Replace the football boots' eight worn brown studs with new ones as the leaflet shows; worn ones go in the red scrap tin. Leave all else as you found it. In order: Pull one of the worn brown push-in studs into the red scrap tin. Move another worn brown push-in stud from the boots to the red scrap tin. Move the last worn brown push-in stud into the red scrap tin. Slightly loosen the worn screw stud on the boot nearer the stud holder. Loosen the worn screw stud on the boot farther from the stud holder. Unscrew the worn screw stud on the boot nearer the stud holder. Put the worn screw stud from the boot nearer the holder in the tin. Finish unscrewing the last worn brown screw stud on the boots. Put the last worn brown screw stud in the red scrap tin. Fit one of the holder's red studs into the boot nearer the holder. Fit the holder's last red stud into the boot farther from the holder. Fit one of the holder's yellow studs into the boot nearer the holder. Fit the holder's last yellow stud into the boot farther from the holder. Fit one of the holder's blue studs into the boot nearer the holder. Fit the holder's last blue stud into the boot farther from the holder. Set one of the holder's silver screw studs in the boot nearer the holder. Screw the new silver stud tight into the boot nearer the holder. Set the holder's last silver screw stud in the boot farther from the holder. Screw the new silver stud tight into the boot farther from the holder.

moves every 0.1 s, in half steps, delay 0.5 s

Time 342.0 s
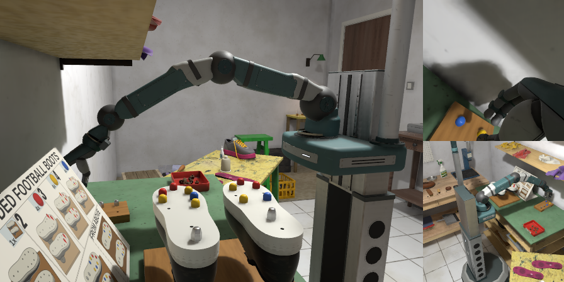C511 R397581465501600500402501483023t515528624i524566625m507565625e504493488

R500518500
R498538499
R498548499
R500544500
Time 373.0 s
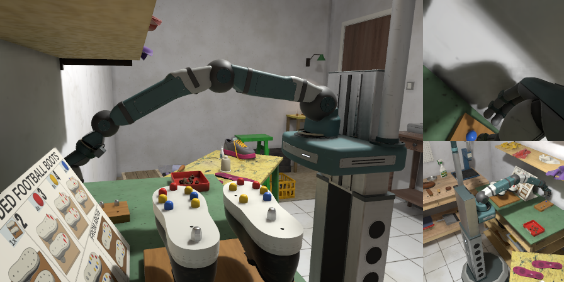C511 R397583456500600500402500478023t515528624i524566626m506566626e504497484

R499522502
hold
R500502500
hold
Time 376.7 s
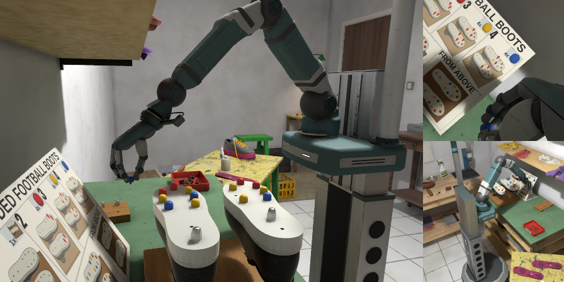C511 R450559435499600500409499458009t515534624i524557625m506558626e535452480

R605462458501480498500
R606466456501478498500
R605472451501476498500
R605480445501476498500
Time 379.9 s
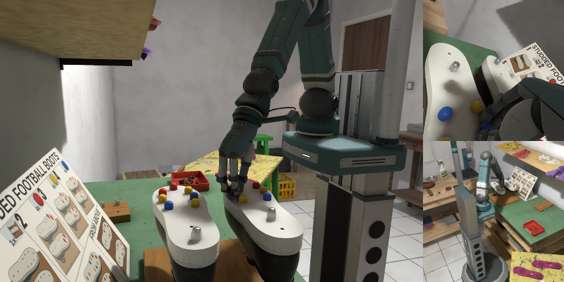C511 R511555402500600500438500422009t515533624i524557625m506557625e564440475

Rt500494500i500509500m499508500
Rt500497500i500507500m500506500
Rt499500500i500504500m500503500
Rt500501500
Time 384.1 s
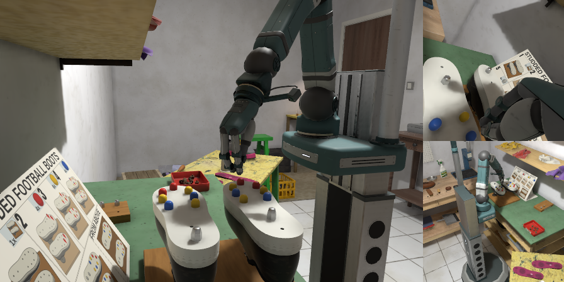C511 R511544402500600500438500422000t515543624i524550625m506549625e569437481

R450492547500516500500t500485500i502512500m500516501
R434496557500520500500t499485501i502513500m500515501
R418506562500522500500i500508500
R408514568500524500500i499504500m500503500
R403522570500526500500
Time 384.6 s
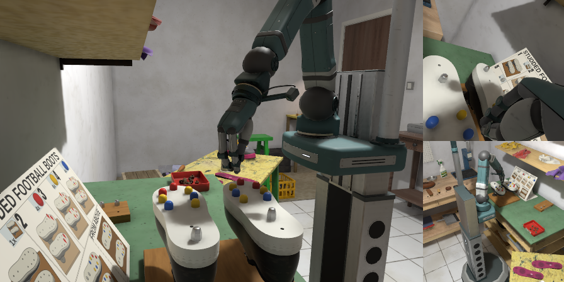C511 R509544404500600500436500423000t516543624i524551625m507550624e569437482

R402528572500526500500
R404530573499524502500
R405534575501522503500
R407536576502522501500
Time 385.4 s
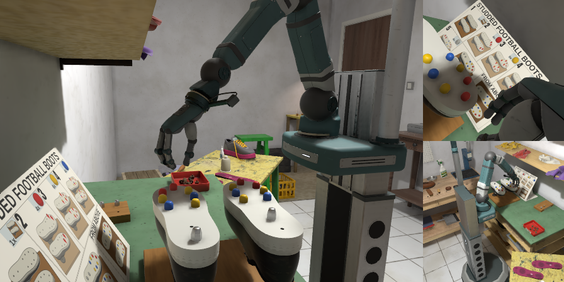C511 R476549429500600499415500447024t515527624i524566625m507566625e557439484

R418546581501520503500
R422550581502518501500
R424554581500518500500
R425556579499518502500
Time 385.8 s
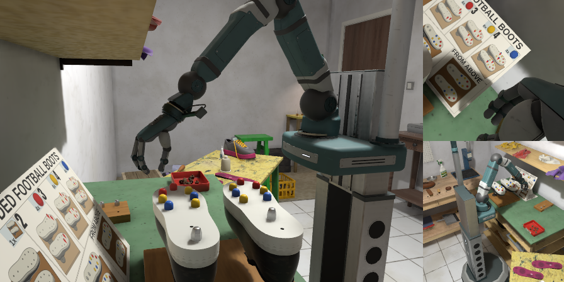C511 R459557444500600500408500461024t515527624i524566625m507566625e545445484

R427556578499516502500
R437552568501514503500
R446546559502510501500
R460536542500508500500
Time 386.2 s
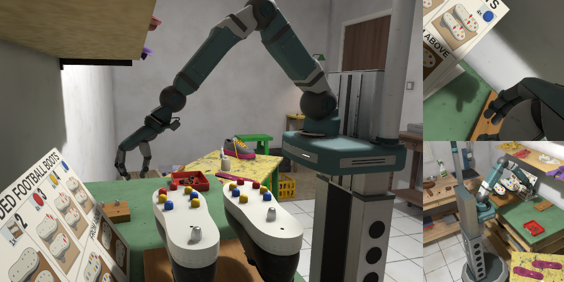C511 R443567460501600500403501474024t515527624i524566625m507566625e532452487

R472526529499506502500
R484514516
R495506509
hold
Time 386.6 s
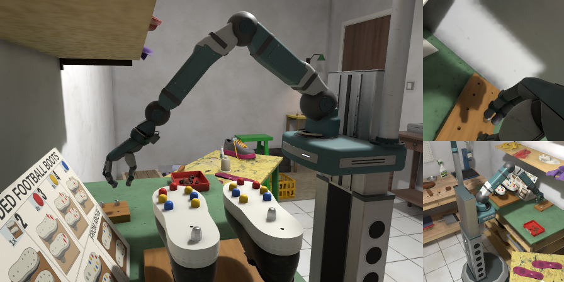C511 R429578474500600500401500485024t515527624i524566625m507566625e520463491

R500500500500500500500
R500502500
R500518500
R502536501
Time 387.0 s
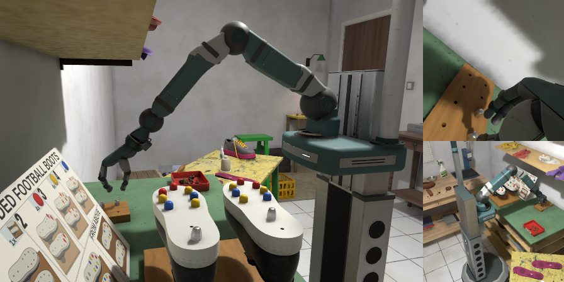C511 R424583479500600500401500489024t515527624i524566625m507566625e515469494

R502544501
R500544500
R500536500
R500528500
R500516500
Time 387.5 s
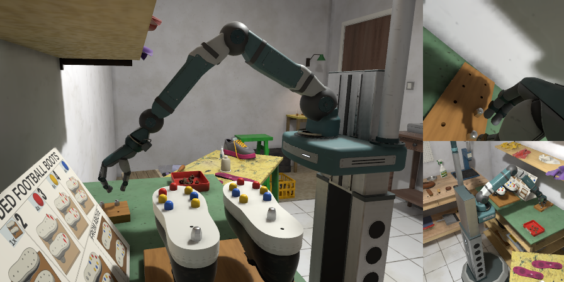C511 R424584480500600500401500489024t515527624i524566625m507566625e515470494

hold
hold
Rt500505500i500495500m500495500
hold
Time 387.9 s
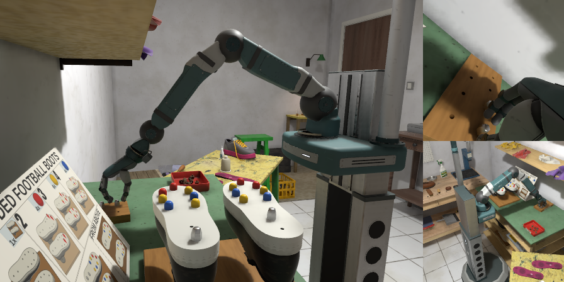C511 R424593480500600500401500489024t515527624i524566625m507566625e511475493

Rt500506500i500495500m500495500
R500502500t500505500i500495500m500495500
Rt500505500i500495500m500495500
Rt500506500i500495500m500495500
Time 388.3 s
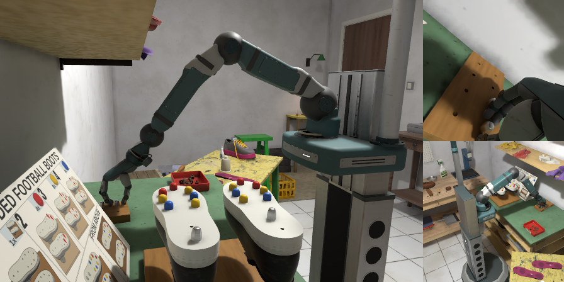C511 R424595480500600500401500489024t515527624i524566625m507566625e511477493

Rt500501500i500499500m500497500
Rt501506498i499498499m500499499
Rt501510496i499496498m499497498
Rt501513496i499495498m499496498
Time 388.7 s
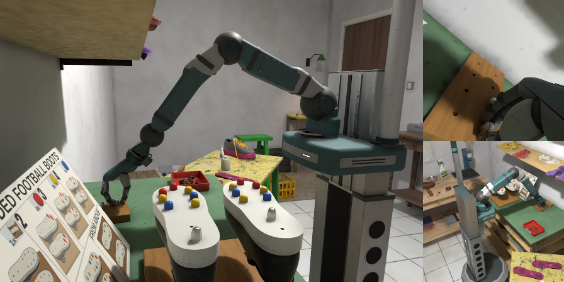C511 R424595480500600500401500489014t515532625i524560625m507560625e511477493

Rm499496498
R500496500i498494498m500495498
R500488500
R500476500t501510497
R503466499
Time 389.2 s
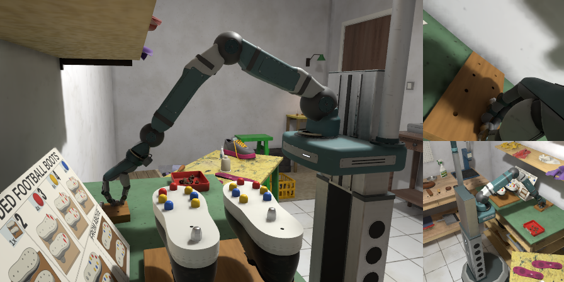C511 R424595480500600500401500489009t515533625i524558625m507558625e511477493

R511454485500496500500
R522442469500494500500
R529430453500490500500
R537424440500488500500
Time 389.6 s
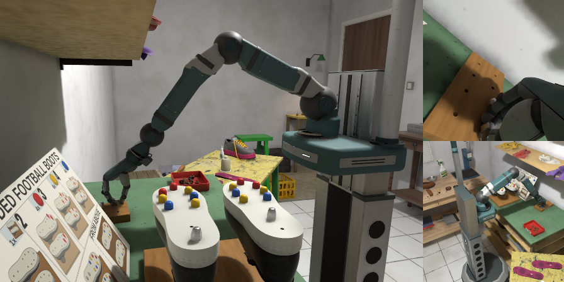C511 R424594480500600500401500489008t515535624i524558625m506557625e511476493

R540424431501486498500
R540428425501486498500
R542432421501484498500
R543436417500484500500
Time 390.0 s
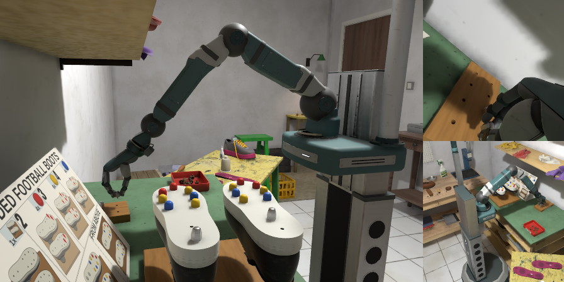C511 R426585477500600500401500487008t515535624i524558625m506557625e515469492

R546442414500484500500
R546448412498484499500
R547452410500482500500
R550456409501480498500
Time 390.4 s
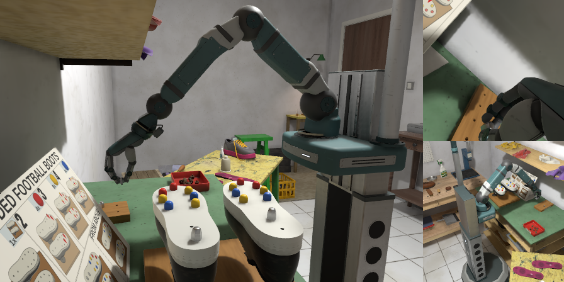C511 R434570463500600500403500477008t515535624i524558625m506557625e525458488

R550460407501480498500
R553464405500480500500
R555470404498480499500
R557472405498480499500
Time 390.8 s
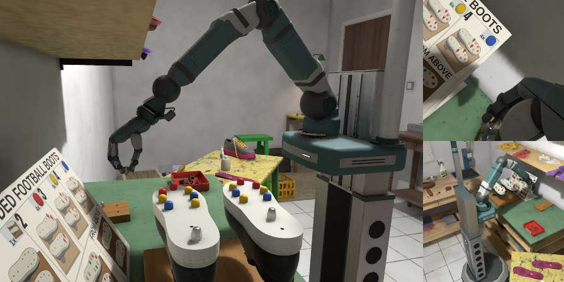C511 R443557446499600500406499466008t515535624i524558625m506557625e535451484

R559476405500480500500
R561480406500480500500
R563484406498480499500
R563488406498480499500
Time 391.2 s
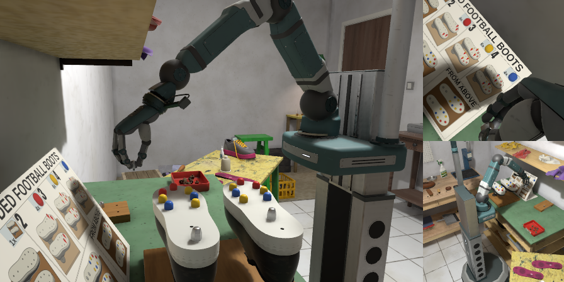C511 R453549428500600500412500453008t515535624i524558625m506557625e542448479

R563492405500480500500
R565496405500480500500
R565500407500480500500
R564502409500482500500t500510497i499494498
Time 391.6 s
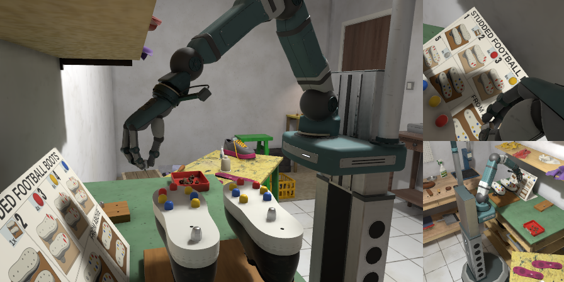C511 R464544409500600500420500440008t515535624i524558625m506557625e547447474

R556506415498484499500
R546510426498486499500
R534510444500490500500
R525508462500494500500t500506498i499496498m500497498
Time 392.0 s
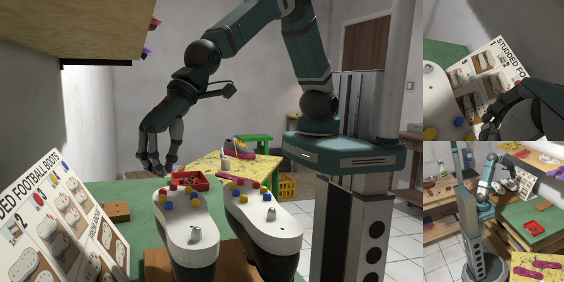C511 R476542390500600500429500429008t515535624i524558625m506557625e550448467

R513504479
R505500491498498499500i499496499
Rt500507498m500497499
hold
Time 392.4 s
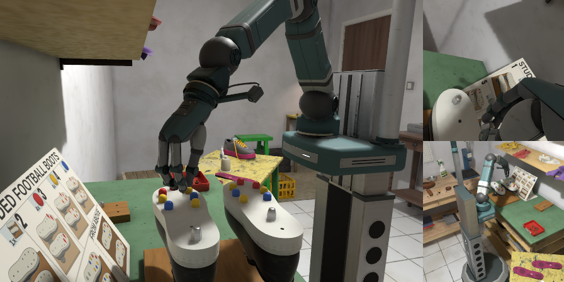C511 R487543372500600500438500421008t514535624i524558625m506557625e551452460

R502502501500500500500
R502518501
R503534499
R501542498
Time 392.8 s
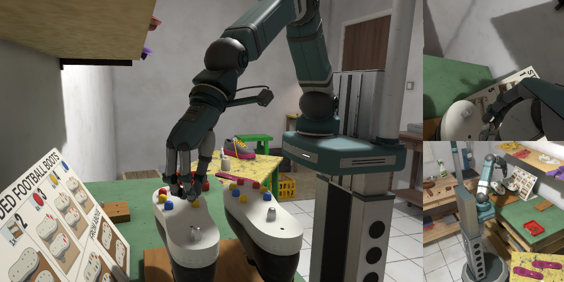C511 R490544367500600500441500420009t514534624i524558625m506557625e552454457

R500540500
R500528500
R499518502
R500512500
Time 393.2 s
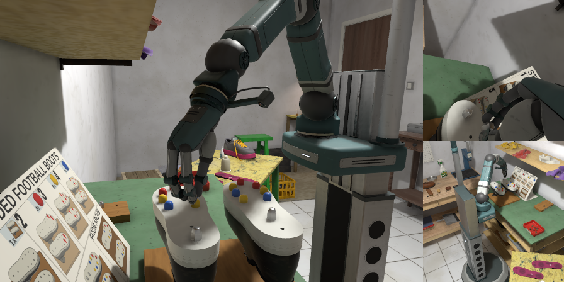C511 R491545367500600500441500419009t514534624i524558626m506558625e552454456

R500510500
R502506501
hold
hold
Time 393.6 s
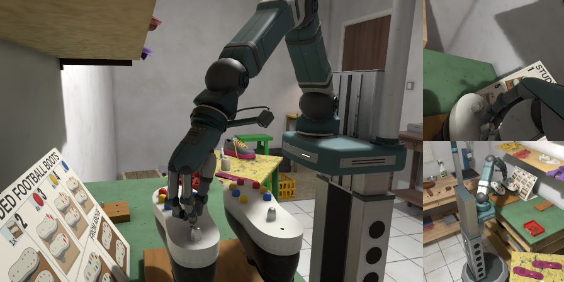C511 R491553367500600500441500419009t514534624i524558626m506558625e550457454

Rt501506499
Rt500502500i500499500m500499500
R502492501t500499500i500501500m500501500
R502482501t500497500i500503500m500503500
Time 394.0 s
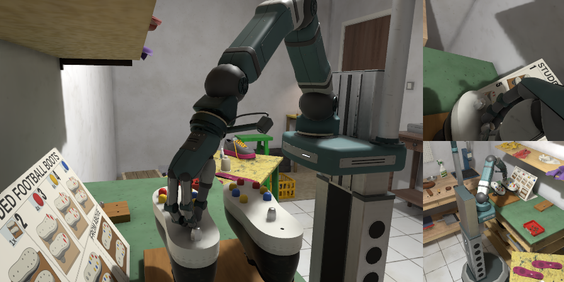C511 R490555367500600500441500419009t513534624i524557625m506558625e549457454

R501470498t500495500i500505500m500505500
R500464500503494503500t501495500i500508500m500507500
R500474500522462515500i500506500m500505500
R500490500544426528500
R500498500552406533500t501499500
R500498500553400531500t501500500
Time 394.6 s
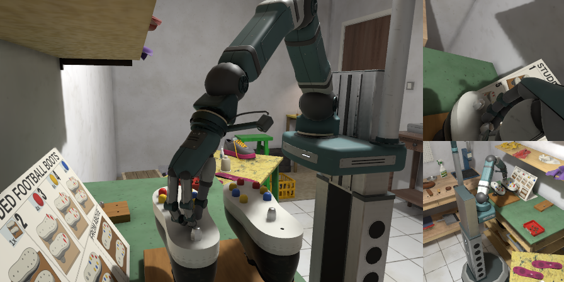C511 R491554367500600500441500419012t513533624i524558626m506560625e550457454

R499498502550396528500
R500498500547394525500
R498500499543394522500
R497500501541392517500
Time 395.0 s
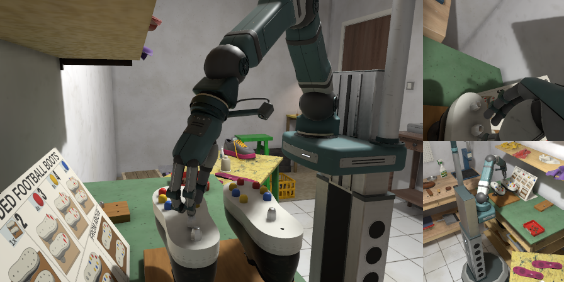C511 R490549367488598514463508407023t514528624i524566625m506566625e550457453

R499498502539390514500
R499498502537390509500
R500500500534390506500
R497502501531392501500
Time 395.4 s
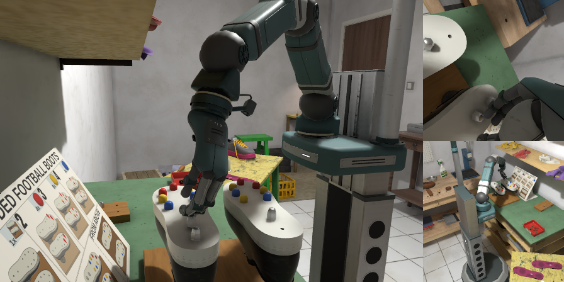C511 R489548368452584525528542413023t515528624i524566626m506566625e549462448

R497502501528392496500
R497502501523398493500
R498514499514434494500
R500522500505482497500
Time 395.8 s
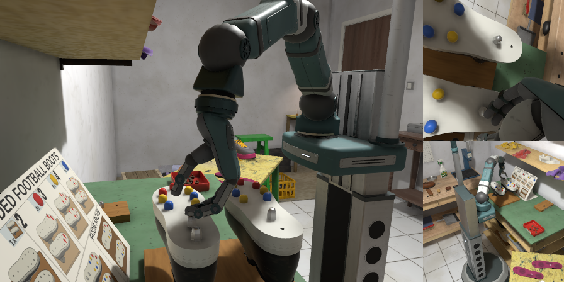C511 R488547367433574500571564470023t515528624i524566626m506566625e548467444

R502518501497540501500
R499514497495586503500
R499512497494610500500i501506501m500504502
R496510499492616500500i501507502m500505502
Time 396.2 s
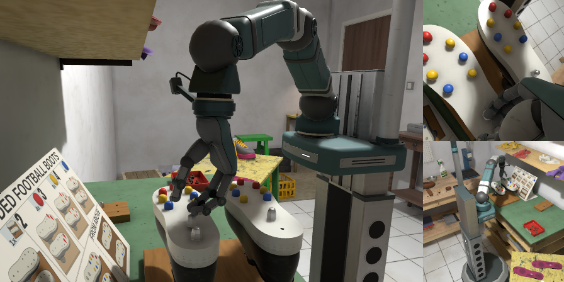C511 R488548366447578468568562539023t515528624i524566625m506566625e546472442

R496510499489618501500i501508502m501506503
R496510501487618500500i501509502
R497512503486620498500i501509502m501506503
R497512503485620495500i501510502m501507503
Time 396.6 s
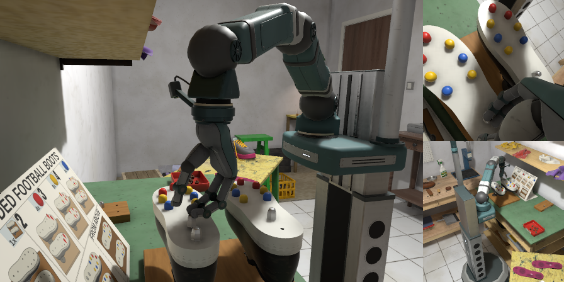C511 R489550367443579478574562526019t515528624i523561624m506562624e545474440

R497512503485622493500i501511502
R499512504484620491500i501512503m501507503
R499514504485620489500m501507503
R499514504485622487500i501512503
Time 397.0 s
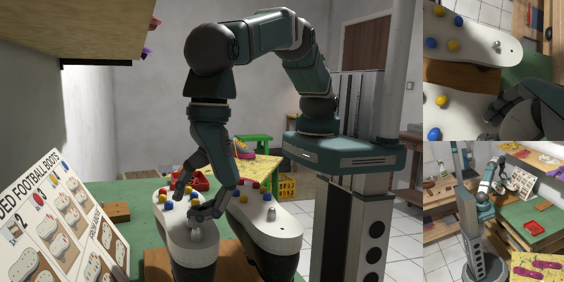C511 R489550368443579522569561460020t515528624i523562624m506563624e544477439

R499514504488622486500i501513502
R499516504488620484500i501513502m501507502
R499516502488618484500i501512501
R499514502491620482500
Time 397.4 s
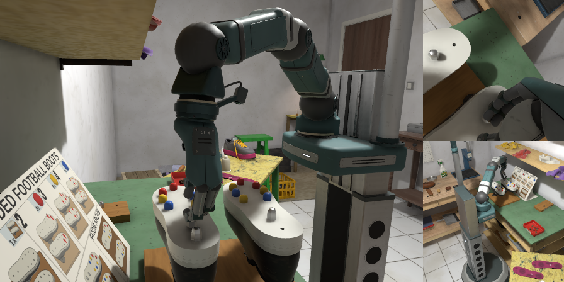C511 R490550369478585548515552416021t515528624i523562624m506565625e543477440

R500514500493620481500m501507503
R500514500496618480500i500508501
R501514498498616480500i499501501m501508504
R503512497500616481500i499492499
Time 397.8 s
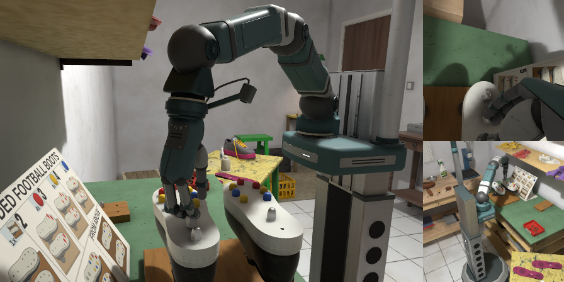C511 R492550369525589537449545427023t515528624i524566626m506565625e542473443

R503512497499616483500i499491499m501510504
R504512495500614485500i500493499
R504510493502612486500i499493499m501512504
R504510493504614487500
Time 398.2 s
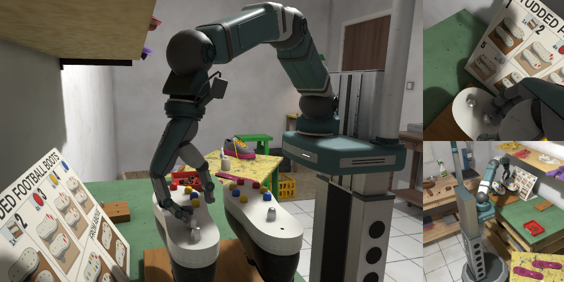C511 R492550368552585497415551484027t515528624i525575626m507564624e542470446

R502510492505614489500i499492498m501513505
R503510490504612493500i498492498
R502510492504612495500i498491498m501514505
R500508492503606497500m501515505
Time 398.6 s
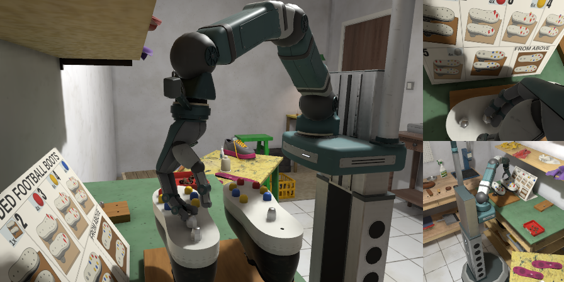C511 R492550367542579456435560547024t515528624i525571626m507563624e543468447

R500498492503568499500i497491498
R500488494500528500500i497491497m501515504
R499490496i497490497m501514503
hold
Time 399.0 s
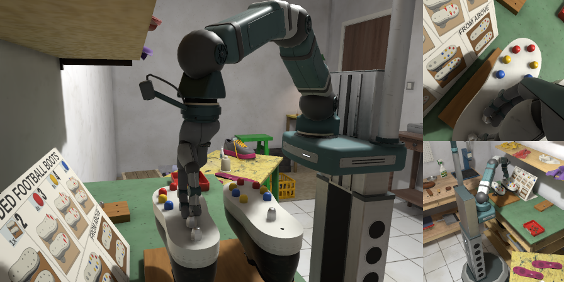C511 R490550366504579439493561579023t515528624i525569626m506563625e544469445

Ri501502501m500502500
Ri502506502m499491497
Rm499488497
hold
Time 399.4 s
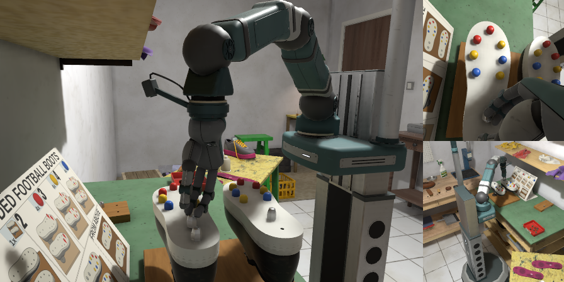C511 R489549365476580445532560573025t515528624i524568626m506568627e545470443

R500500500500476500500
R500500500497434501500i500501500m500498499
R499500502497402503500
R501498504496388505500
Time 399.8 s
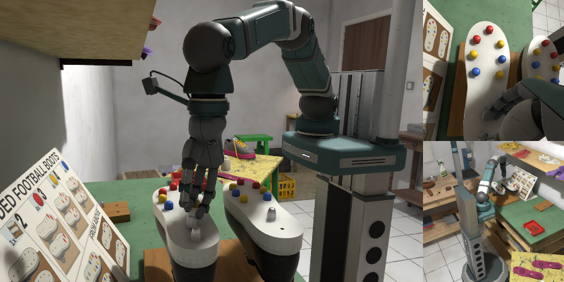C511 R489548365476580445532560573026t515528624i523562625m507575628e545470443

R501498503496386507500
R501500503495386509500
R501500503496386511500
R501500503498384514500
